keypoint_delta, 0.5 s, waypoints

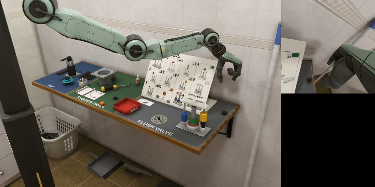R 405 593 1240, 0 100 0, 98 0 21, 31, tips 19 21 149, 20 91 150, 8 52 89, -13 48 80. Base. Camera 802, -3 47 88, 100 6 0

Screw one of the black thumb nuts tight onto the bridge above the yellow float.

R500621500505500501497500499t500501500i500499500m500499500r501500500 B500500500
